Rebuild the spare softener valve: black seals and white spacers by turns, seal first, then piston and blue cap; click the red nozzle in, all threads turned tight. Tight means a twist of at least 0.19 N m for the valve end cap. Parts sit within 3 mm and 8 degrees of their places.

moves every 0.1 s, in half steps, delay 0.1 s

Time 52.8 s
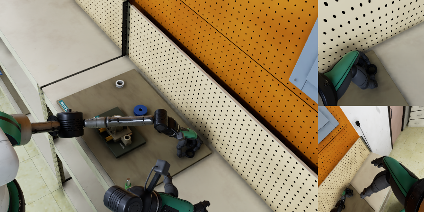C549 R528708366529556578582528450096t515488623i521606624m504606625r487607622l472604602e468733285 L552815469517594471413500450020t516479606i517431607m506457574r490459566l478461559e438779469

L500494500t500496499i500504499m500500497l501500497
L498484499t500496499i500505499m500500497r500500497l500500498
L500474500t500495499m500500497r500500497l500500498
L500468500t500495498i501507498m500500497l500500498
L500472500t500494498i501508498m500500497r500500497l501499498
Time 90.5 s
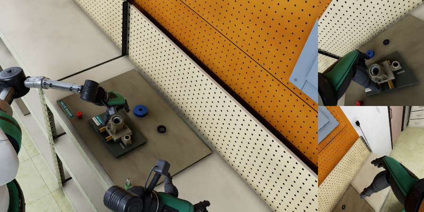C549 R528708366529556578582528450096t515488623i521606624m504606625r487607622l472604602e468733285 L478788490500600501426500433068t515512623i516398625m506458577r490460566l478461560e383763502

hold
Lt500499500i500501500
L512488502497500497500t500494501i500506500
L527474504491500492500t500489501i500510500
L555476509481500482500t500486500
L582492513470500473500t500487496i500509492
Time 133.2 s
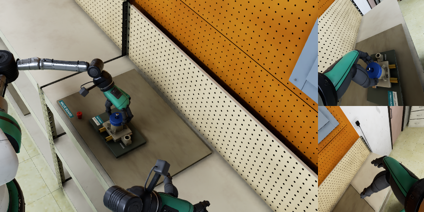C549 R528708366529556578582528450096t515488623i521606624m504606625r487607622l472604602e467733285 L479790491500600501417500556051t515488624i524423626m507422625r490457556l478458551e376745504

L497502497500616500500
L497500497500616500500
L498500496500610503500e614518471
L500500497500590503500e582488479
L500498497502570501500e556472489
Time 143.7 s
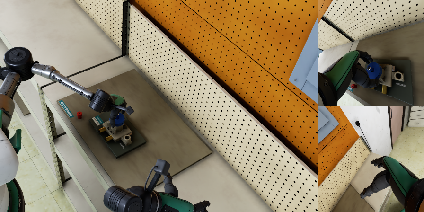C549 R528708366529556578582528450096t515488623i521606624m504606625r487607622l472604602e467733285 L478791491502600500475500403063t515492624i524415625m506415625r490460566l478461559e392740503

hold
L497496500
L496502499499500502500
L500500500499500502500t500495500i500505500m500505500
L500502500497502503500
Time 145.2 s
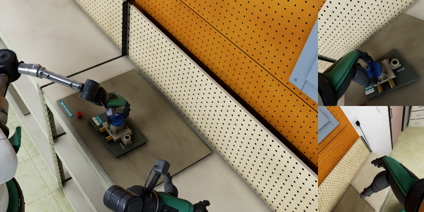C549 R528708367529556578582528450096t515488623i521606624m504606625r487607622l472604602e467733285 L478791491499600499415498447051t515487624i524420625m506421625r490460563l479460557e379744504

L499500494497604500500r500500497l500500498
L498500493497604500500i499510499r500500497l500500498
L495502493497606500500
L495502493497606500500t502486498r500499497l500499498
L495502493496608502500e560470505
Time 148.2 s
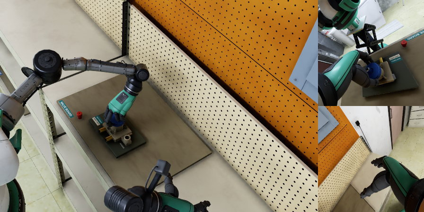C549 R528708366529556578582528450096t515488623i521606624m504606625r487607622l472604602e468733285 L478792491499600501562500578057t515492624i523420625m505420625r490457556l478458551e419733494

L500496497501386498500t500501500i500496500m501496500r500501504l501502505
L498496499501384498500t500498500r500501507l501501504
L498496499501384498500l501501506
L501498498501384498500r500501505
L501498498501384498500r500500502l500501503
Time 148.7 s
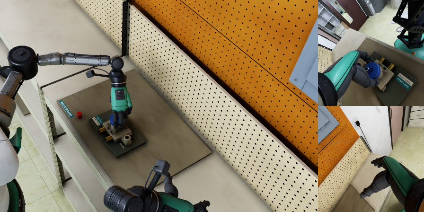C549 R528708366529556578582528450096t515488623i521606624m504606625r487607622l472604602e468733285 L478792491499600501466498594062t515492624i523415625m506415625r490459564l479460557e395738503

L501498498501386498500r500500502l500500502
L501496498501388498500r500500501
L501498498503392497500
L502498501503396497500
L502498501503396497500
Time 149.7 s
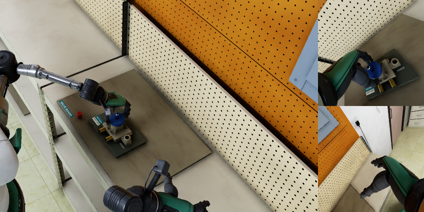C549 R528708366529556578582528450096t515488623i521606624m504606625r487607622l472604602e468733285 L478791491499600499425499434062t515492624i523415625m506415625r490460566l478461560e377746504

Re501500498 L500500500504386501500e609436486
L500500500504410501500
L499494502504452501500
hold
hold
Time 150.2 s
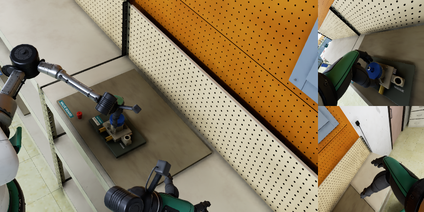C549 R529708366529556578582528450096t515488623i521606624m504606625r487607622l472604602e468733285 L478791491499600501487500401062t515492624i523415625m506415625r490460566l478461560e398735502

hold
hold
L501500498500502500500t500497500i500503500m500503500
L503500500498504499500t500495500i500505500m500505500
L502500501498506499500m500505500
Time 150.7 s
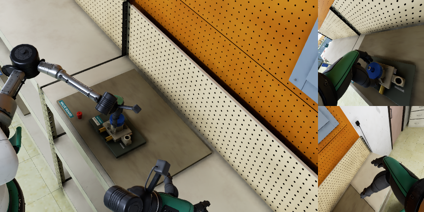C549 R528708366529556578582528450096t515488623i521606624m504606625r487607622l472604602e468733285 L478791491499600500486500401059t516491624i523416625m506416625r490460566l478461560e398735502

L500500500500508500500t499500500i500505500m500505500
L500500500500518500500i500505500m500505500
L503500500500534500500i500505500m500505500
L503500500499566502500t500496500i500501500m500501500
L501502498499596502500t501490500i500502500m500503499r500500498l501500498
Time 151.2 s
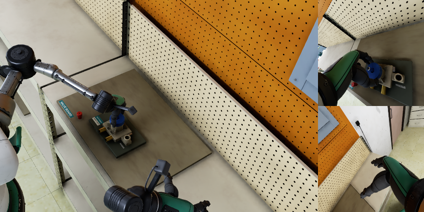C549 R528708366529556578582528450096t515488623i521606624m504606625r487607622l472604602e468733285 L479791491499600500467500406053t515491624i523422626m506422626r490460566l478461560e395737503

L500502497499610502500t502484498i500504499m500505498r500500497
L500500497499612502500t501484498i500506499m500506498l501500497
L500502497497610500500t500484498i500508499m500508498r500500497e433538494
Re500496497 L500502497497608500500i499509499m500509498r500500497l501500498
L500502497497604500500l500500498
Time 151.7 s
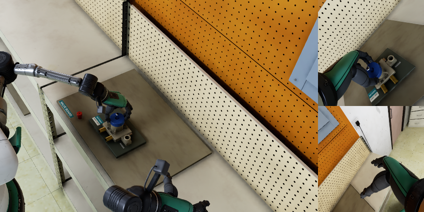C549 R528708366529556578582528450096t515488623i521606624m504606625r487607622l472604602e468734285 L479791491499600500404499474051t515487624i524421625m506421625r490460563l479461556e375747504

L500500497497604500500r500500497l500500498
L497500497499606502500
L497500497500608500500t501485498r500499497l500499498
L498500496498594499500
L498500496497568500500
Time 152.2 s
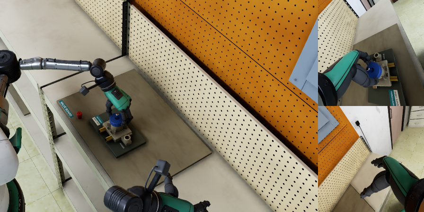C549 R528708366529556578582528450096t515488623i521606624m504606625r487607622l472604602e468733285 L479791491499600501421499561051t516488624i523422625m506422625r490460559l479460553e378745504

L497500497497548500500r500499498l500499498
L497500497500540500500
L498500499500538500500
L498500499499538502500i500507499r500499499l500499499
L498500499499554502500
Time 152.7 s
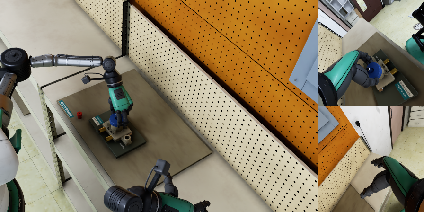C549 R528708366529556578582528450096t515488623i521606624m504606625r487607622l472604602e468733285 L479791490500600500452500588050t517488624i523423625m506423625r490458557l478459551e388742504

L497500500500582500500
L498500499500588500500t498484498m501507499r499499499
L498500499499568502500
L498500499499548502500
L497500500500540500500
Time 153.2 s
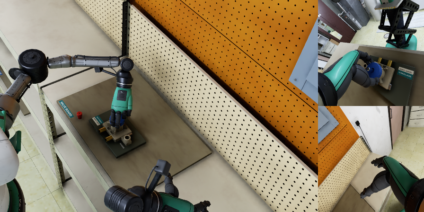C549 R529708366529556578582528450096t515488623i521606624m504606625r487607622l472604602e468733285 L479791490499600500511501599050t517488624i524423625m506423625r490457556l478458551e404740501

L497500500500538500500t496484498
L498500499500538500500
L498500499500554500500
L499500502500582500500
L499500502499604502500
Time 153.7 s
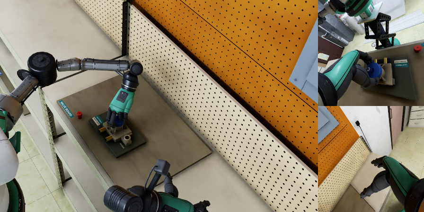C549 R528708366529556578582528450096t515488623i521606624m504606625r487607622l472604602e468733285 L478792490500600500551500586050t517488624i524423625m506423625r490457556l478458551e413739498

L500500500500612503500
L500498500500590503500t495485498
L499498502500548500500
hold
hold
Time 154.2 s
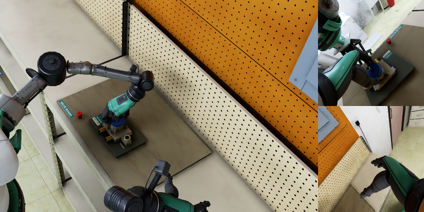C549 R528708366529556578582528450096t515488623i521606624m504606625r487607622l472604602e468733285 L478792490499600499594501533050t517488624i524423625m506423625r490457556l478458551e423732491

hold
L500500497503498500500t498492500i500503500m500504500
L500500497503494500500t501500500i500499500m500501500
L500500497501482498500t501501500m500499500
L500500497500466500500t500501500i500498500m500498500e490496502
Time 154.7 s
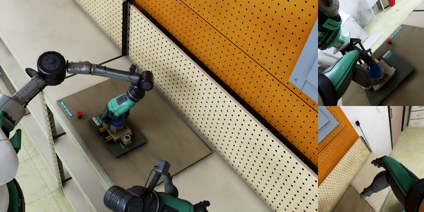C549 R528708366529556578582528450096t515488623i521606624m504606625r487607622l472604602e468733285 L478792490500600501593500537052t517489624i524422625m506422626r490457556l478458551e423732491

L500500500500434500500t500502500i500498500m500498500
L500500500501404498500t501502500i500497500m500497500
L497500500500390497500t500504500i500494500m500494500r500501504l500502503e440514536
L498500499500386497500t499502500r500501503l500501503
L498500499500386497500t499500500r500502507l500501503
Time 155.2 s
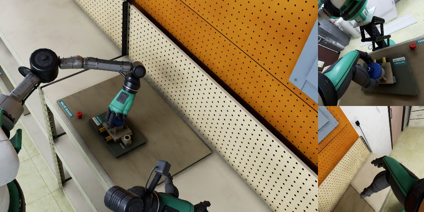C549 R528708366529556578582528450096t515488623i521606624m504606625r487607622l472604602e468733285 L478792490500600501545499589061t517493624i524417625m506417626r490458557l478459552e415733496

L501498498500386497500t499498500r500501504l501501505
L500498500500386497500
L500498500501386498500t499499500r500500502l501501504
L500498500503384497500r500500502l501501503
L502498501501386496500l500500501
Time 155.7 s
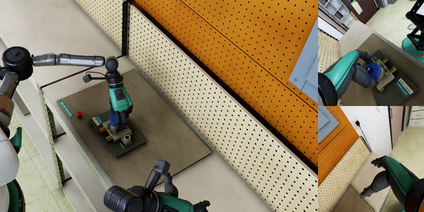C549 R528708366529556578582528450096t515488623i521606624m504606625r487607622l472604602e468733285 L479792490499600501447498585062t515492624i524415625m506415626r490459563l478460558e390740504

L502498501501390496500r500500502l500500501
L502498501501394496500
L503498500501394496500
L502498501501396496500
L502498501501394498500
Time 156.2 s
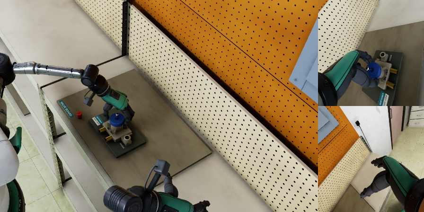C549 R528708366529556578582528450096t515488623i521606624m504606625r487607622l472604602e468733285 L479792490500600500400500505062t515492624i524415625m506415626r490459565l478461559e372748503

L500498503501392498500
L502498501503390497500
Re501500498 L502500501501388498500e580456503
L500500500501386498500
Re501498498 L499496502503386500500e608442488
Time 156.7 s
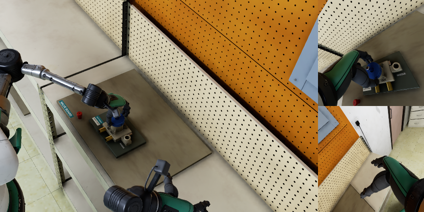C549 R528708366529556578582528450096t515488623i521606624m504606625r487607622l472604602e468733285 L479791491500600500440500420062t515492624i524415625m506415626r490459565l478461559e382744504

L497502500502410501500
L500496503502454501500
L499500502500486503500
hold
hold
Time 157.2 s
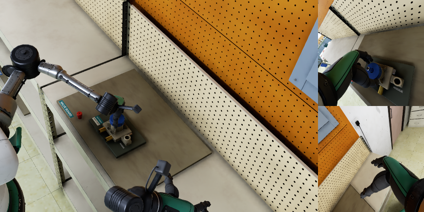C549 R528708366529556578582528450096t515488623i521606624m504606625r487607622l472604602e468733285 L479792491500600500487500401062t515492624i524415625m506415626r490459565l478461559e398736502

L498500499500502500500t500495500i500505500m500505499
L498500499500504500500
L498500499499506502500t500495500i500505500m500505500
L500498500499508502500t500501500i500505500m500505500
L499498502500518500500i500505500m500505500
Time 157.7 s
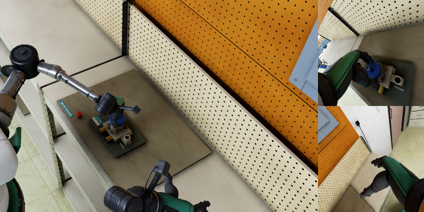C549 R528708366529556578582528450096t515488623i521606624m504606625r487607622l472604602e468733285 L478792491500600500484500401054t515489624i524420625m506419625r490459565l478461559e398736502

L499500502500534500500i500501500m500501500
L498500499500564500500t500494500i499502500m500501500
L500500497499590502500t500487499i499504499m500503499r500500498l501500498
L500500497499602502500t500483498i499506499m500506498r500500497
L500500497499604502500i500507499m500507498l501499497
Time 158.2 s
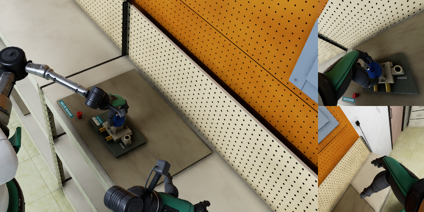C549 R528708366529556578582528450096t515488623i521606624m504606625r487607622l472604602e468733285 L478792491499600500437499423052t516488624i523421625m506421625r490459564l479461559e386741504

L500500497500606500500i500510499m500508498r500500497e433540494
Re500498497 L501502496499606502500t497487499r500500497l501500498
L499502494499606502500l500500498e475518495
L498500493497602500500m501508499r500499497l500500498
L497500495497580500500
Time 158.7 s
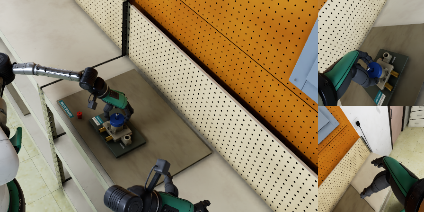C549 R528708366529556578582528450096t515488623i521606624m504606625r487607622l472604602e468733285 L479792491499600501400499504050t516487624i523421625m505422625r490459560l479460555e372748503

L498500496499554502500t499486498i500509499r500499497l500499498
L497500495499540502500
L497500495499536502500
L497500495499536502500r500499498l500499498
L495500496499542502500
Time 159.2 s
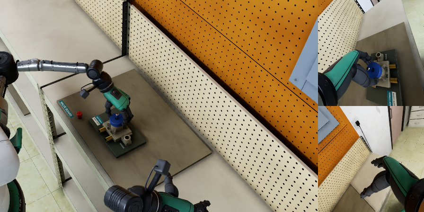C549 R528708366529556578582528450096t515488623i521606624m504606625r487607622l472604602e468733285 L479791491500600501411500547050t515488624i524422625m506422625r490458557l478459553e375747504

L494502495500566503500e544476503
L494502495499586504500
L494500495497576503500
L494500495499554502500
L495500496500540503500
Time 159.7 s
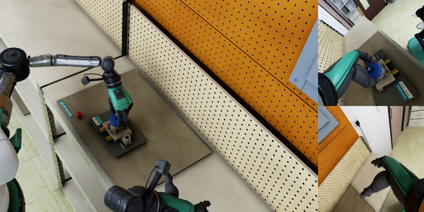C549 R529708366529556578582528450096t515488623i521606624m504606625r487607622l472604602e467733285 L479792491501600500450500586050t515488624i524422625m506423625r490458556l478458551e387742504

L495500496500538503500
L494500498500538503500
L494500498500538503500
L494500498499546504500
L494500498499552504500
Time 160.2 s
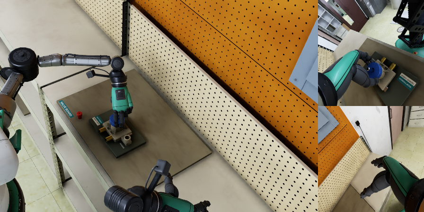C549 R529708366529556578582528450096t515488623i521606624m504606625r487607622l472604602e468733285 L479792490501600500480500598050t515488624i524422625m506423625r490458556l478458551e395740503

L494500498500544503500
L494500498500530503500
L494500498500524503500t496484498i500507499m500506498r500499500
L493500499500522503500
L493500499500522503500
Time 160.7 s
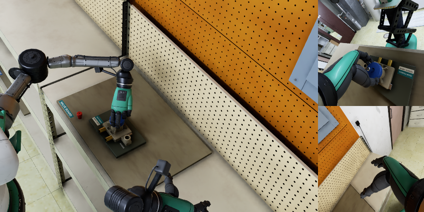C549 R528708366529556578582528450096t515488623i521606624m504606625r487607622l472604602e468733285 L479792490501600500510500599050t517489624i524423625m505424625r490457556l478458551e404739501

L498498499500496500500
hold
hold
hold
hold
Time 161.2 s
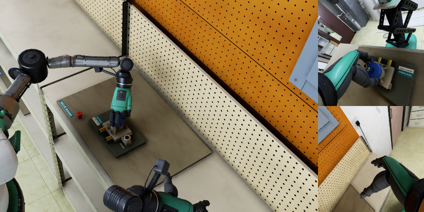C549 R528708366529556578582528450096t515488623i521606624m504606625r487607622l472604602e468733285 L479792490501600500509500600050t515488624i524423625m505423625r490457556l478458551e404739501

L498498499500516503500
L497500497500534503500
L497500497500558503500
L496498499499570502500t494484498m502505499e552488478
L498498499499550502500
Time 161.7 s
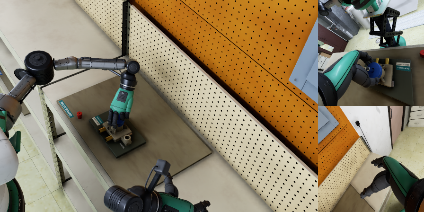C549 R528708366529556578582528450096t515488623i521606624m504606625r487607622l472604602e468733285 L478792490499600500537500593050t519488624i524423625m505423625r490457556l478458551e410739499

L501498498500522500500t490484498
hold
hold
L503500497500504500500t492489499i500504500m501504500
L503498497t497496500i500501500m500502500
L503488497t500501500i500499500m500499500
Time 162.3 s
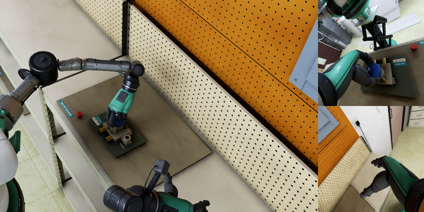C549 R528708366529556578582528450096t515488623i521606624m504606625r487607622l472604602e468733285 L478792490499600500550500586049t520488625i524424625m506423625r490457556l478458551e415738497

L501476498501504498500t500501500i500499500
L501456498t499501500i500498500m500498500
L498446499t499503500i500495500m500495500r500501501l500501501
L498454499t497508500i500489500m500490500r500500503l500500503
L497472500t496506500m500490500r500501504l500501504
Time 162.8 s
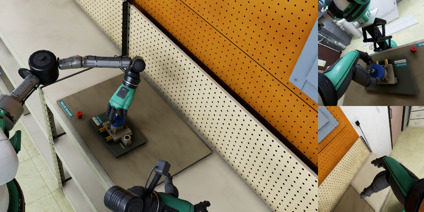C549 R528708366529556578582528450096t515488623i521606624m504606625r487607622l472604602e467733285 L479784490500600500552500585054t520490625i524421625m506420625r490457556l478458551e415736496

L499488502r500500505l501503504
Li500497500r500502506l501502505
Lr500501504
hold
L498498499500498500500t499498500i500504500m500503500r500501502l500500502
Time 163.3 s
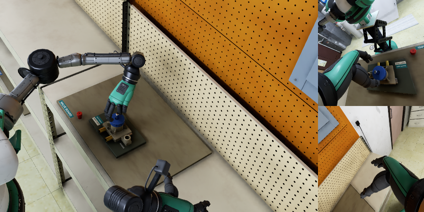C549 R528708366529556578582528450096t515488623i521606624m504606625r487607622l472604602e468733285 L478780490500600500552500585070t516496625i524411625m506411625r490459564l479461558e415735496

L490492502500492503500t499493500i500509500m500508500r500501502
L481484508502482504500t499489500i500513500m500512500
L469484513505468507500t500490500i500512500m500512500
L462488515505454509500t500490500i500505500m500505500
L458494517504442511500t500498500i500504500m500505500
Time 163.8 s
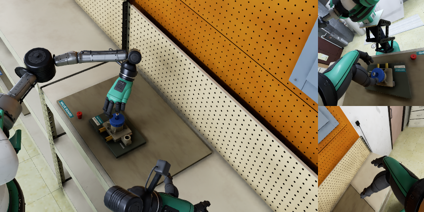C549 R528708366529556578582528450096t515488623i521606624m504606625r487607622l472604602e468733285 L475778491497600502541500591049t515487625i524423625m506422625r490460566l478461560e410735498

L456498519503434513500t500497500
L456502519501430511500t500500499i499501500m500501500
L459504518500428510500t500494499i499503500m500502500r500500499l501500499
L462506515499426507500t500498500i499500500m500501500r499500500l501500500
L465506515499426504500t500496500i500502500m500502500
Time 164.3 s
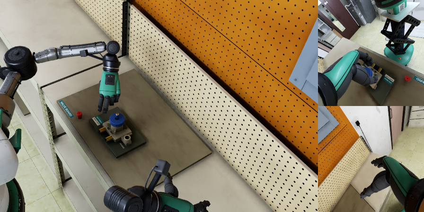C549 R528708366529556578582528450096t515488623i521606624m504606625r487607622l472604602e468733285 L463778496486599498484500599040t515481624i523427625m506426625r490460566l478461560e391740503

L465508515497428503500t500500501i500499500m500499500r500500501
L465510515499428502500m500499500
L465514515500428500500t500501500e407544481
L466516513501428498500e408548474
L467516512501428498500e413550468
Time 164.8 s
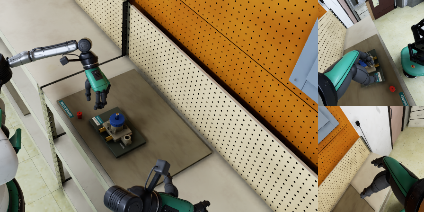C549 R528708366529556578582528450096t515488623i521606624m504606625r487607622l472604602e468733285 L454780500488599488426499568038t515479625i523427625m506426625r490460566l479461560e367748502

L467516512504428498500
L466524511507428498500
L468524510510428498500
L468528510511428499500e433518453
L470532509510428500500e441514455
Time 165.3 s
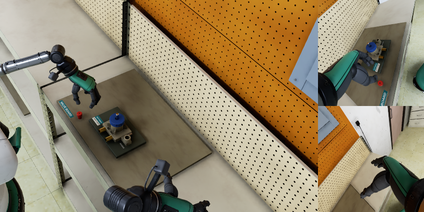C549 R528708366529556578582528450096t515488623i521606624m504606625r487607622l472604602e467733285 L446786503498599488400500509038t515480624i523427625m506426625r490460566l479461560e345758492

L472536508512434502500e453506462
L477540509513440503500e464500471
L481542508510452503500
L485542506507464504500
L489532504506480502500
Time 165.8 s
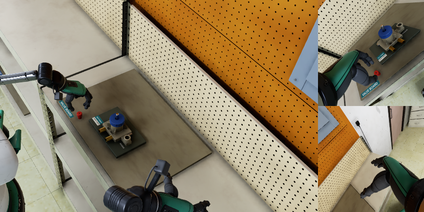C549 R528708366529556578582528450096t515488623i521606624m504606625r487607622l472604602e468733285 L439795505501600498411500455038t515480624i523427625m506426625r490460566l479461560e334760483

L495522503
L497512500500498500500
hold
hold
hold
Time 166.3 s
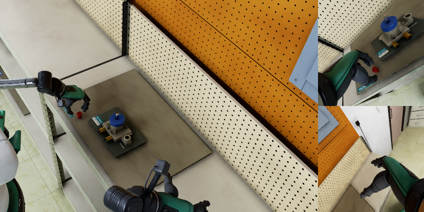C549 R528708366529556578582528450096t515488623i521606624m504606625r487607622l472604602e468733285 L437801506500600500415500447038t515480624i523427625m506426625r490460566l479461560e333759482

hold
L503512503
L506522505
L505524504
L503518503
L500510500
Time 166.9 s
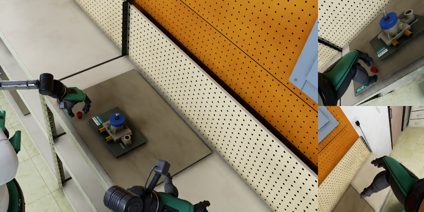C549 R528708366529556578582528450096t515488623i521606624m504606625r487607622l472604602e468733285 L438805506500600500415500447038t515480624i523427625m506426625r490460566l479461560e333758482

L500502500
hold
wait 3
L500500503
Le503508500
hold
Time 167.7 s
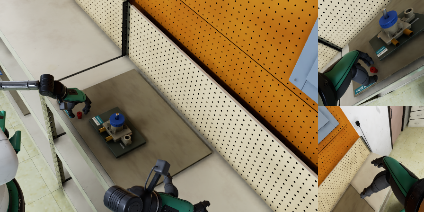C549 R528708366529556578582528450096t515488623i521606624m504606625r487607622l472604602e468733285 L438806507500600500415500447038t515480624i523427625m506426625r490460566l479461560e333758483

hold
hold
Lt500495500i500505500m500505500
hold
Lt500495500i500505500m500505500
Lt500496500i500505500m500505500
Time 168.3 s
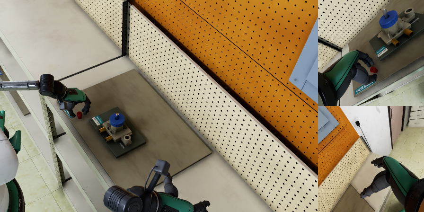C549 R528708366529556578582528450096t515488623i521606624m504606625r487607622l472604602e468733285 L438806507500600500415500447030t515476624i523431625m506431625r490460566l479461560e333759482

Lt500496500i500505500m500505500
Lt500496500i500505500m500505500
Lt500495500i500505500m500505500
Lt500496500i500505500m500505500
Lt500498500i500505500m500505500
